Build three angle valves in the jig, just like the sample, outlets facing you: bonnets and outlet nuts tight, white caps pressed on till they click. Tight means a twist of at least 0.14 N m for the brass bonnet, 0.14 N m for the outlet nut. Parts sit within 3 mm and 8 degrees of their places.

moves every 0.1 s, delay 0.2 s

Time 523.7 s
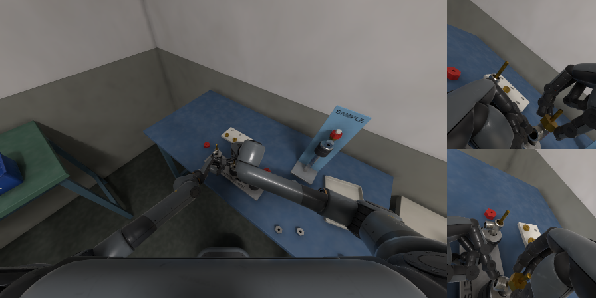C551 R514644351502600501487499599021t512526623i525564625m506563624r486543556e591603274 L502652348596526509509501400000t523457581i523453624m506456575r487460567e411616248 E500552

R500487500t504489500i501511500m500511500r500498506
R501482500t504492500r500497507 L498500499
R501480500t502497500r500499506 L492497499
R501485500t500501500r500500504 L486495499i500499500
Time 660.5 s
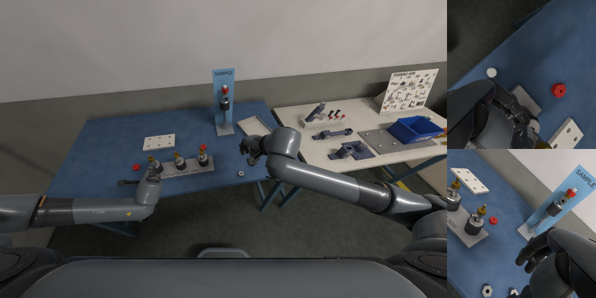C551 R524621338501600500464500593043t517517623i526577624m506576624r487540567e611584269 L414649342476516596524406522018t516472623i525439624m506435624r486457556e376566268 E500552

L499503503510500503500
L500502504509500502500
L500502503506500501500
L500501501503501501500
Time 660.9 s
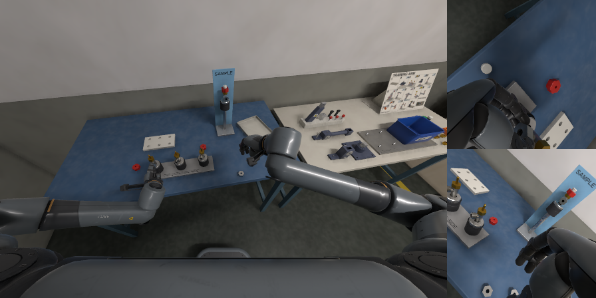C551 R524621338501600500464500593043t517517623i526577624m506576624r487540567e611584270 L414650344475503597527404510018t516472623i525439624m506435624r486457556e377570269 E500552

Lt502489497m500507497
Lt502490498i500502500
Lm500507498
L500500502499500503500t501489497i500503499
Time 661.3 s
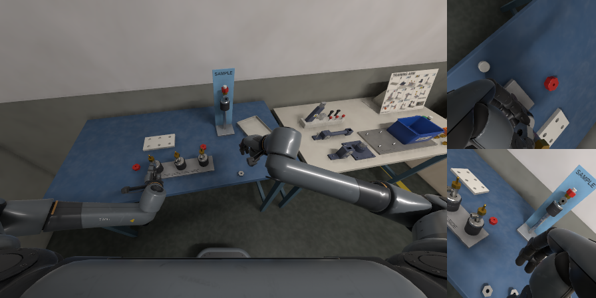C551 R524621339501600500464500593043t517517623i526577624m506576624r487540567e611584270 L414650344476499597529404506018t516472623i525439624m506436624r486457556e378572269 E500552

L498499502495504520500t500487496m500508497
L497499501490508538500t500485496i500504499
L497499501488508545500t500486496m500508497e517515521
L499499500489505545500
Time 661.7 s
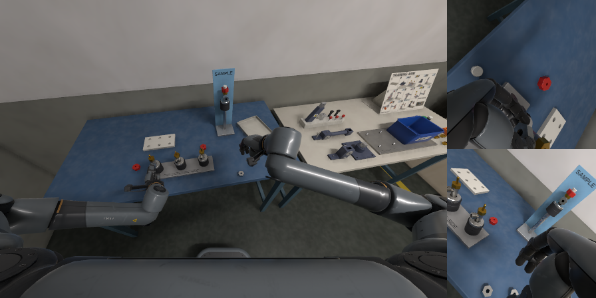C551 R524620339501600500464500593043t517517623i526577624m506576624r487540567e611584270 L413650345480500598548413509018t518472623i525439624m506436624r486457556e379573271 E500552

L500499500491503544500
L500500500493501540500
L500500500496499525500
hold
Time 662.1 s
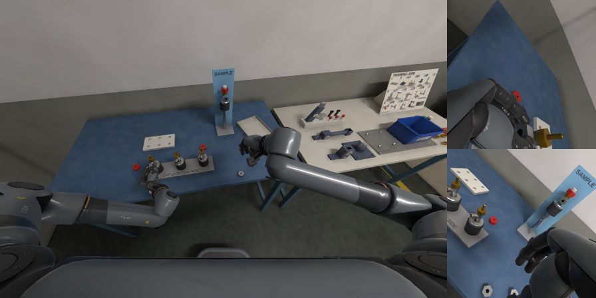C551 R524621338501600500464500593043t517517623i526577624m506576624r487540567e611584269 L413649344487504599592463514018t518472623i525439625m506436624r486457556e386581278 E500552

Lt499489497m500507497
Lt499491498i500502499m500506498
Lt499493498m500505498
Lt500498500i500501500m500502500
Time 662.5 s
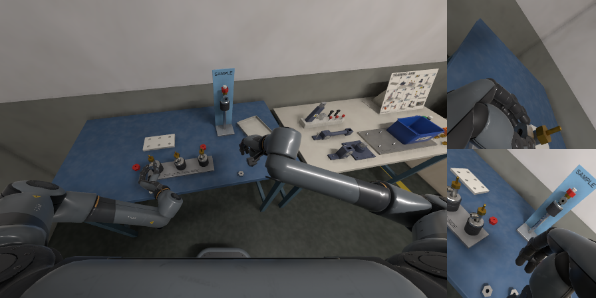C551 R524621339501600500464500593043t517517623i526577624m506576624r487540567e611584270 L413649344485503599596477515018t517472623i525439625m506436624r486457556e390584281 E500552

L500501499t500501500i500499500m500499500
Lt500501500m500499500
L500500499500500497500t500501500i500498500m500498500
L500501498504499479500t500502500i500497500m500498500
L501501495508498459500t500506500i501492500m500494500r500501502
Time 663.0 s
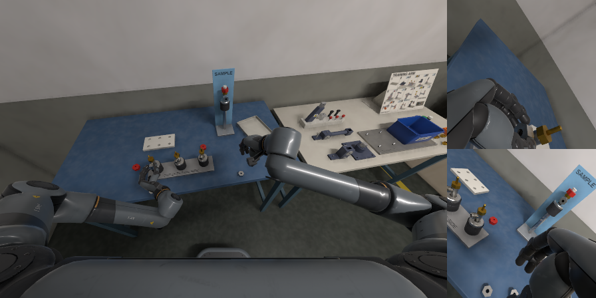C551 R524621339501600500464500593043t517517623i526577624m506576624r487540567e611584270 L413650344485503599596477516021t518474623i525438625m506434625r486457556e390584280 E500552

L501501493510498451500t500508500i501489500m500494500r500501505e475475479
L501501493511498450500t499505500r500501505e476472478
L501501496511499450500t499501500i500497500r500501505
L500501499510499450500r500501505
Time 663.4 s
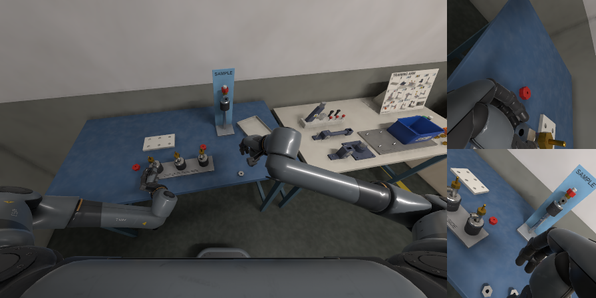C551 R524621338501600500464500593043t517517623i526577624m506576624r487540567e611584269 L413650342484502599572432513032t518478623i526430625m506429625r487458558e382578274 E500552

L500500500509500451500r500501505
L501500500509501452500
L501501500508501458500e491490471
L500502500506501464500e494499472
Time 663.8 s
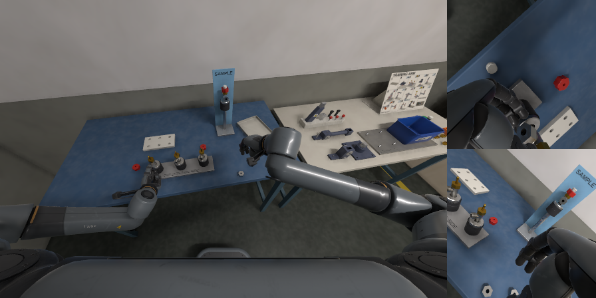C551 R524621338501600500464500593043t517517623i526577624m506576624r487540567e611584269 L414650341482499598504400500036t517480623i526427625m506427625r487460565e374566263 E500552

L499501499506501467500e496503474
L498501499506501469500e498504480
L497502500506501471500
L498502501506501471500
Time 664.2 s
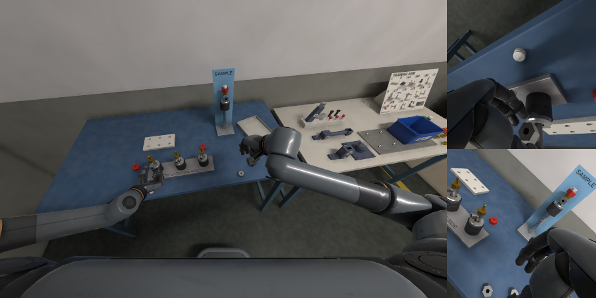C551 R524621338501600500464500593043t517517623i526577624m506576624r487540567e611584270 L415650341482500598448415490036t517480623i526427625m506427625r487460567e371564251 E500552

L500501503506501467500
L500501504507501459500
L501501504508500453500
L501501504509500450500
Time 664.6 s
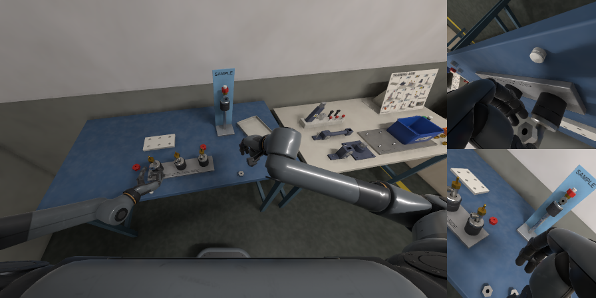C551 R524621338501600500464500593043t517517623i526577624m506576624r487540567e611584269 L414651341483500598416449485036t517480623i526427625m506427625r487460567e371566250 E500552

L501500504508500457500
L501500501504500477500
L500500500
hold
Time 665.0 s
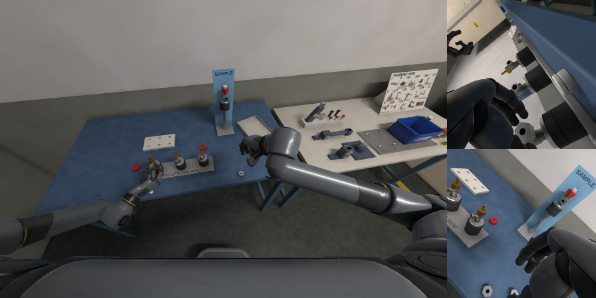C551 R524621338501600500464500593043t517517623i526577624m506576624r487540567e611584269 L414651343483500599403517484036t517480623i526427625m506427625r487460567e375577254 E500552

hold
L500500501t500496500i500505500m500505500
L500499502t500490500i499510500
Lt500490500i500505500m500505500
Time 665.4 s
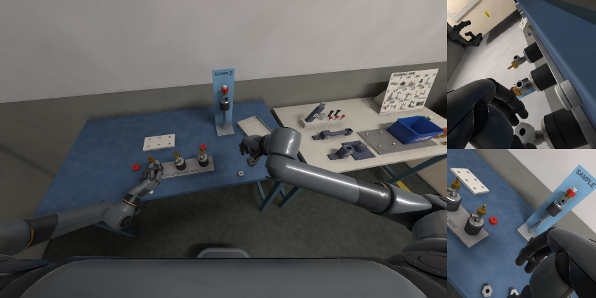C551 R524621338501600500464500593043t517517623i526577624m506576624r487540567e611584269 L414652343483500599404522484036t517480623i526427625m506427625r487460567e376579254 E500552

Lt500496500i499506500m500505500
L500500500t500503500i500501500m500505500
L500500500500500503500t501496499i500505499m500502499
L499500500497500521500t501488497i500506498m500502498r500500497
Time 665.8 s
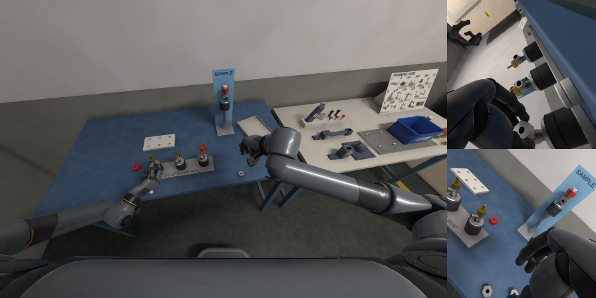C551 R524621338501600500464500593043t517517623i526577624m506576624r487540567e611584269 L414651343483500599404522483023t516472624i525433625m506433625r487460567e376579254 E500552

L498500500493500540500t501490498i500504499m500500499
L499499500491500548500t500491498i500504499m500502499r500500497
L500499499490500548500t501490497i500506498m500505498r500500497
L500499499492501541500t501488497m500506498r500500497
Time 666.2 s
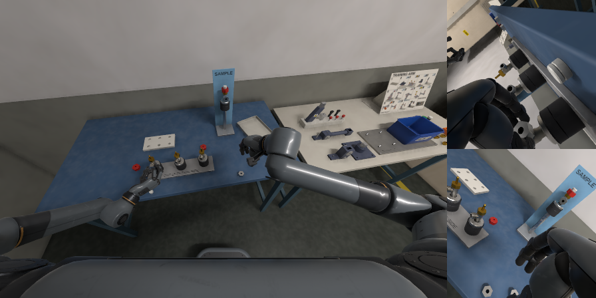C551 R524621338501600500464500593043t517517623i526577624m506576624r487540567e611584269 L414651343483499598402490483020t517471623i525436625m506434624r487460564e373572253 E500552

L499499499494501533500t501487496i499507498r500500497
L500499500495501529500m500506498r500500497e499500493
L500499500495500528500e500500500
L500499499495500528500r500499497
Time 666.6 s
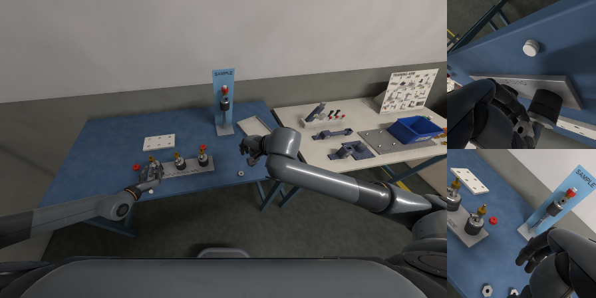C551 R524621338501600500464500593043t517517623i526577624m506576624r487540567e611584269 L413651343483500599427433487019t517470623i525436624m506434624r487460561e371566249 E500552

L500499500495500528500
L500500500495500529500
L499499500495499534500t500488497r500499499
L499500499493499541500
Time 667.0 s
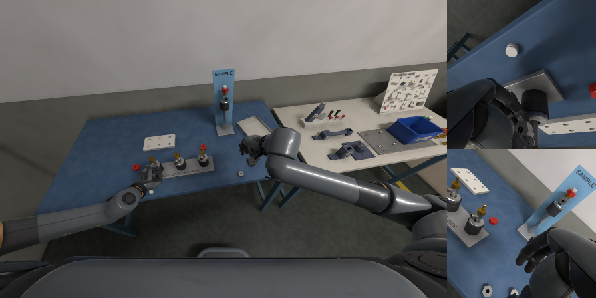C551 R524621338501600500464500593043t517517623i526577624m506576624r487540567e611584269 L414651344484500599460408494019t517470623i525436624m506434624r487459558e371566250 E500552

L500500499491500547500
L500499500491500550500
L500499500491499551500
L500500500491499552500
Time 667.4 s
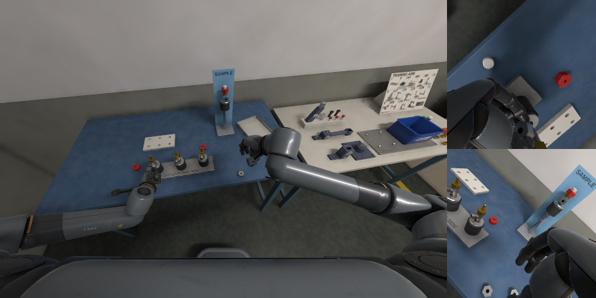C551 R524621338501600500464500593043t517517623i526577624m506576624r487540567e611584269 L413650344484500599518402503019t517470623i525436624m506434624r487458557e374573258 E500552

L500500500491499552500e527530527
L501499500492499552500
L501499501494499540500
L501499500498499520500
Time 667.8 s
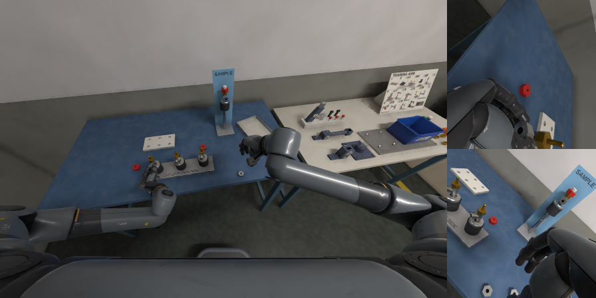C551 R524621339501600500464500593043t517517623i526577624m506576624r487540567e611584270 L413650344484501599581443514019t517471623i525437624m506434624r487458557e384586269 E500552

hold
hold
Lt500492498i500504499m500504499r500499500
hold
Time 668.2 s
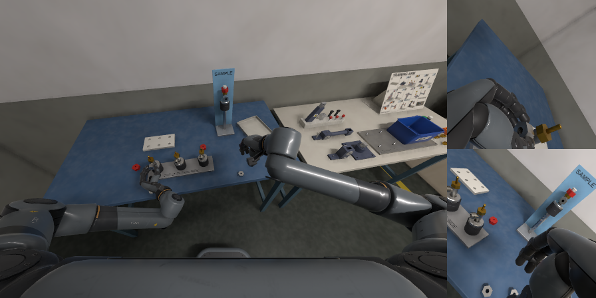C551 R524621338501600500464500593043t517517623i526577624m506576624r487540567e611584269 L414650344483500599596477516019t517471623i525437624m506434624r487458557e390591273 E500552

hold
L500499500
hold
hold
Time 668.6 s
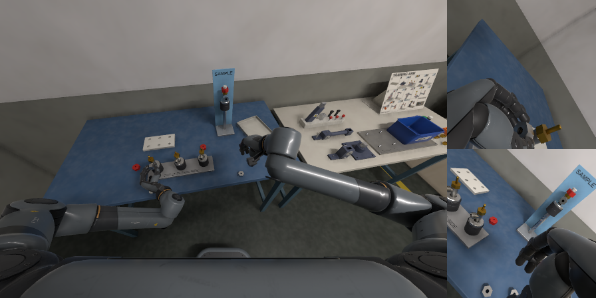C551 R524621338501600500464500593043t517517623i526577624m506576624r487540567e611584269 L414650344483500599596477516019t516471623i525436624m506434625r486457557e390591273 E500552

L500499499t500495499i500503499m500503499
Lt500498500i500501500m500501500
Lt500501500i500499500m500499500
L500499498500500496500t500501500i500498500m500499500
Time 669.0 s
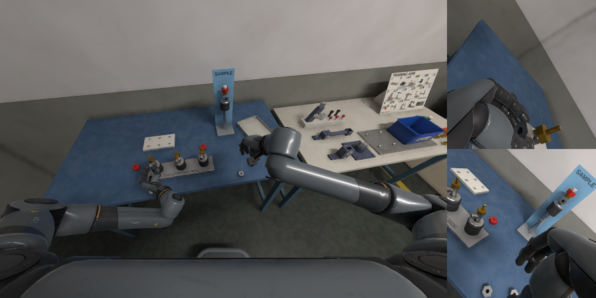C551 R524621338501600500464500593043t517517623i526577624m506576624r487540567e611584269 L414650344483500599596477516019t516471623i525436624m506434625r486457557e390591273 E500552

L500500497504500479500t500502500i500498500m500498500
L500501495508500460500t500502500i500497500m500498500
L500501494509500451500t501506500i501493500m500494500r500501502
L500500495509500449500i501493500m500495500r500501505
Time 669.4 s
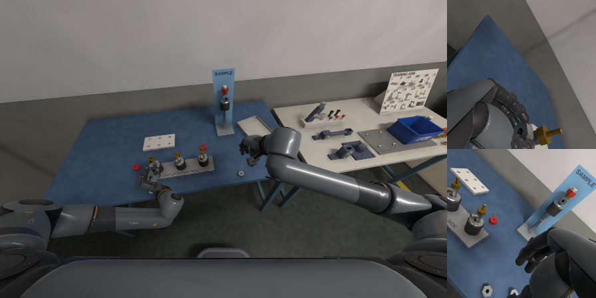C551 R524621338501600500464500593043t517517623i526577624m506576624r487540567e611584269 L414650343483500599592464516023t516473623i525435624m506432625r486457557e388589271 E500552

L500500497509500449500m500497500r500501505
L500501499509501450500t500502500i500498500r500501505e479464478
L500501500509501451500t500501500r500501505
L500500501509501452500r500501504
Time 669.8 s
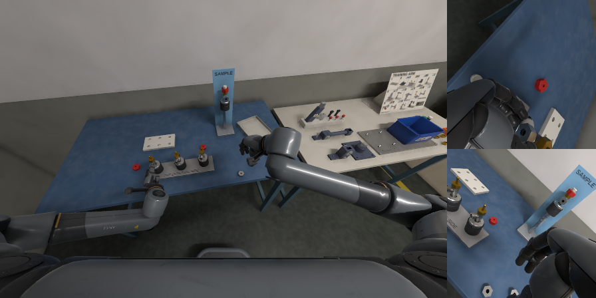C551 R524621339501600500464500593043t517517623i526577624m506576624r487540567e611584270 L414650341482499598541409506035t517478623i526427625m506427625r487458561e377578261 E500552

L500501500507501459500r500501503e492487472
L499502499505501468500
L498502499505501472500
L498501500505501473500
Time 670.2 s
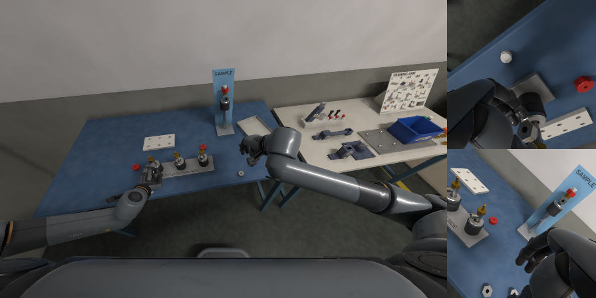C551 R524621338501600500464500593043t517517623i526577624m506576624r487540567e611584269 L414650341482499598472404494035t517479623i526427625m506427625r487460566e371567250 E500552

L498502500505501474500
L498502501505501474500
L499502501505500474500
L499502502505500470500
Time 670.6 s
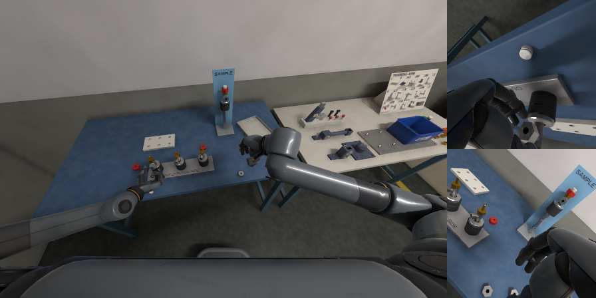C551 R524621338501600500464500593043t517517623i526577624m506576624r487540567e611584269 L414650341483500598435425488035t517479623i526427625m506427625r487460566e371567245 E500552

L500501503507501462500
L501500504508501456500
L501501504508500453500
L501501504508500457500
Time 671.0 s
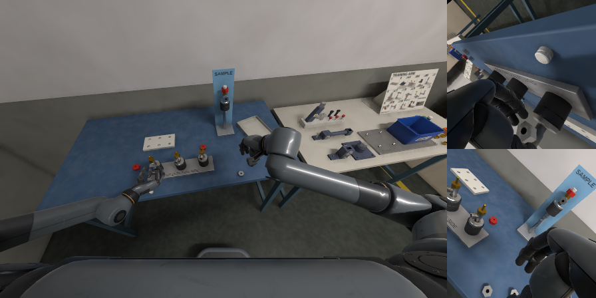C551 R524621338501600500464500593043t517517623i526577624m506576624r487540567e611584269 L414651342483500599408464484035t517479623i526427625m506427625r487460566e371569249 E500552

L501500502505500475500
hold
L500500499500499499500
hold
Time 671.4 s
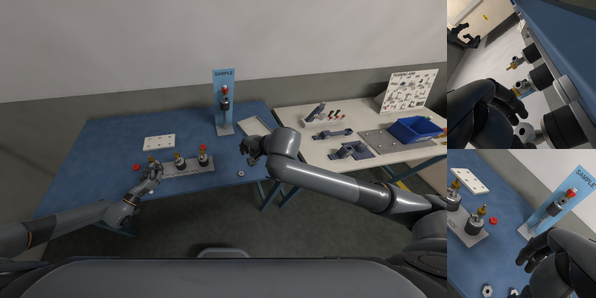C551 R524621338501600500464500593043t517517623i526577624m506576624r487540567e611584269 L414651343484500599404521484035t517479623i526427625m506427625r487460566e376580251 E500552

L499500500t500497500i500504500m500505500
L499500502t500491500i499509500m500506500
L499499502t500496500i499510500m500506499
L500499501t500496500i500505500m500506500
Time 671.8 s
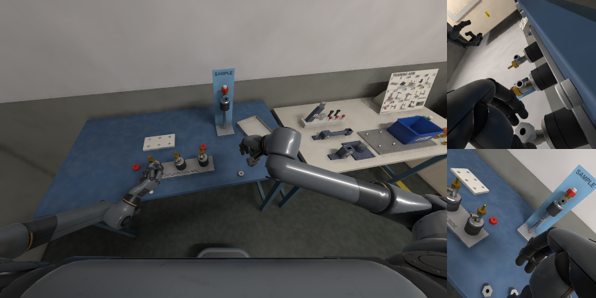C551 R524621339501600500464500593043t517517623i526577624m506576624r487540567e611584270 L414651343483500599404522484034t517478623i526428625m506428625r487460566e376580251 E500552

Lt501500500i500501500m500501500
Lt501494499i500501499m500502499r500500499
L500500500499500506500t501490497i500503498m500503498r500500497
L499500500496500525500t501489497i500505498m500504498
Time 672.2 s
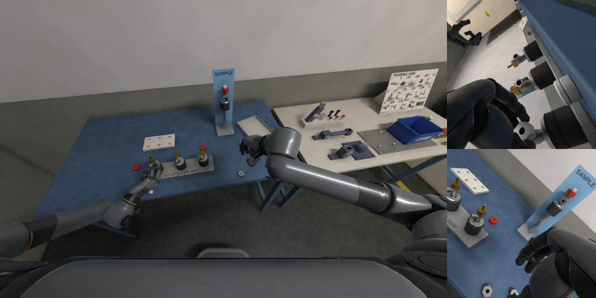C551 R524621338501600500464500593043t517517623i526577624m506576624r487540567e611584269 L414651344483500599404522484023t517474624i525435625m506435625r487460566e376580251 E500552

L499499500492500543500t500490498i500506499m500504499r500500497
L499499500491500549500t500490498m500505499r500500497
L499499499491501545500t500488497i499507498m500506498r500500497
L500499499493501534500t500487496i499508498m500507497r500500497e497494485
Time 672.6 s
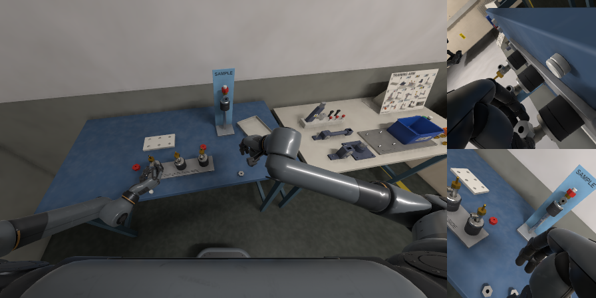C551 R524621338501600500464500593043t517517623i526577624m506576624r487540567e611584269 L414651344483500598402486483020t517471623i525435624m506435624r487460563e373573251 E500552

L500500500496500523500r500500497e500506481
L500500499497500518500e502512479
L499499500497500518500i500507498m500506498r500499498e504516477
L500498500497500518500t501488497i500506498
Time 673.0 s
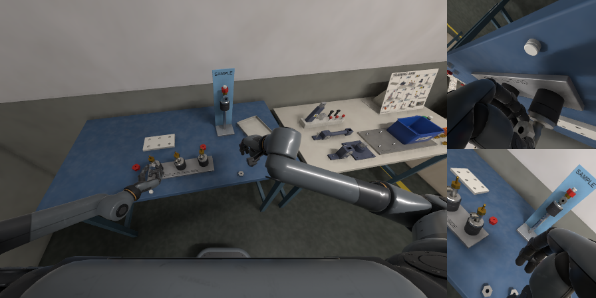C551 R524621338501600500464500593043t517517623i526577624m506576624r487540567e611584269 L413651344483500599423437487019t517471623i525436624m506435624r487460560e371569245 E500552

L500498500497500518500t501487496i500507498r500499499
L500498500497501519500r500499499
L500499500497500521500r500499499
L499500500497500522500r500499499
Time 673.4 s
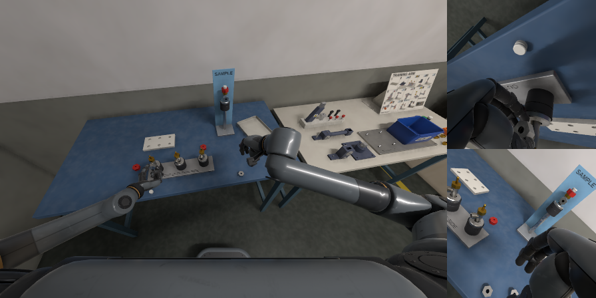C551 R524621338501600500464500593043t517517623i526577624m506576624r487540567e611584269 L413651344483500599443418491019t517471623i525436624m506435624r487459558e373576237 E500552

L499500499497500522500
L499499500496499528500
L500498500493499540500
L500498500491500548500
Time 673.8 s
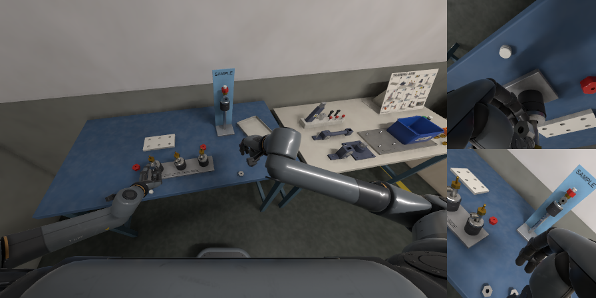C551 R524621338501600500464500593043t517517623i526577624m506576624r487540567e611584269 L413650344484500599471404495019t517471623i525435624m506435624r486458557e372573243 E500552

L501499500490500551500
L501498500491499552500
L501498500491499552500
L502498500491500551500
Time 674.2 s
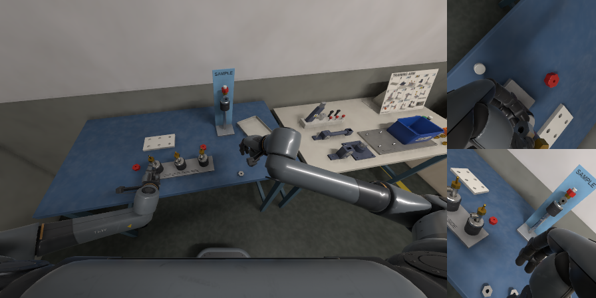C551 R524621338501600500464500593043t517517623i526577624m506576624r487540567e611584269 L413650344484500599537407506019t517471623i525436624m506435624r486458557e377581254 E500552

L502499500492500551500
L502499500494500539500
L502498500497499518500
hold
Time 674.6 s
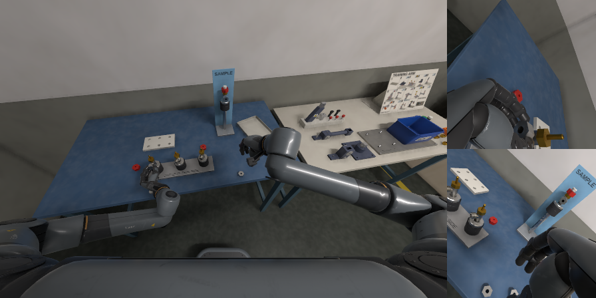C551 R524621338501600500464500593043t517517623i526577624m506576624r487540567e611584269 L413650344484501599591462515019t516471623i525436624m506434624r486458557e387593263 E500552

L500499499501500500500
hold
L500500499500500500500
hold
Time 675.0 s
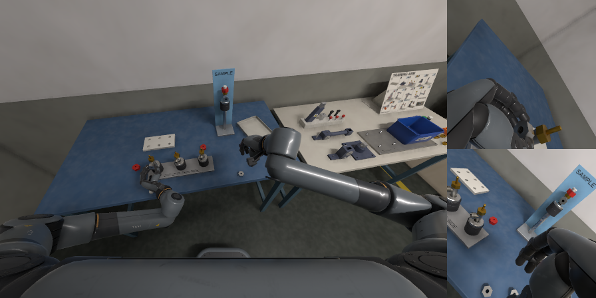C551 R524621338501600500464500593043t517517623i526577624m506576624r487540567e611584269 L414650344483500599596477517019t516471623i525436624m506434624r486458557e390596265 E500552

L500499499t501494499i500504499m500504499
L500499498t500499500i500501500m500501500
Lt500501500i500499500m500499500
Lt500501500i500498500m500498500
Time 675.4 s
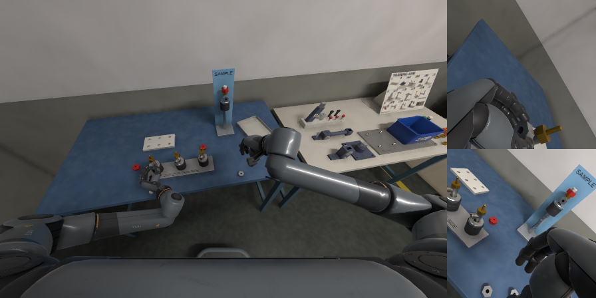C551 R524621338501600500464500593043t517517623i526577624m506576624r487540567e611584269 L414650344483500599596477516020t516471623i525436624m506434625r486458557e390596265 E500552

L501500498502500489500t500502500i500497500m500498500
L501501497506500468500t500503500i500496500m500497500
L500500495509500454500t500505500i501494500m500495499r500501504
L500500494509500450500t501505500r500501505
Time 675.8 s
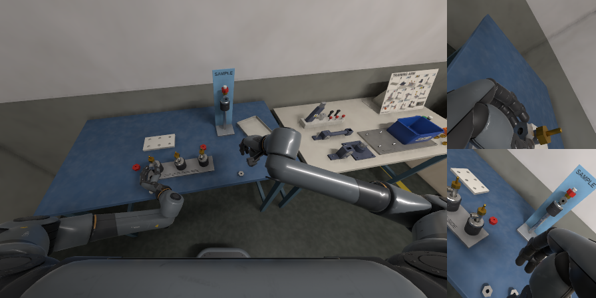C551 R524621338501600500464500593043t517517623i526577624m506576624r487540567e611584269 L414650343483500599592464516024t516473623i525433624m506431625r486458557e389595264 E500552

L500501495509500450500m500498500r500500506
L500501498509500450500i500498500r500501506
L500501499509501450500
L500500500509501451500t500501501r500501503
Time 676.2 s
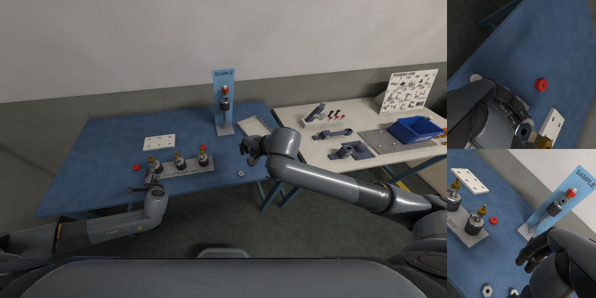C551 R524621339501600500464500593043t517517623i526577624m506576624r487540567e611584270 L414650342483499598541409506034t517478623i526428624m506427624r487458562e379585255 E500552

L500501500508501456500r500500502
L499502499506501467500r500500501
L499502499504501474500
L500501500504501476500
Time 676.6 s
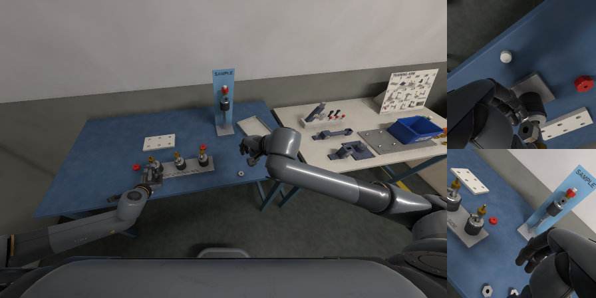C551 R524621339501600500464500593043t517517623i526577624m506576624r487540567e611584269 L415650342483499598473404494036t517479624i526427624m506427625r487460566e373574244 E500552

L499501500504501478500
L498502500504501480500e501503490
L498503500504500481500e497492510
L498502501503500481500
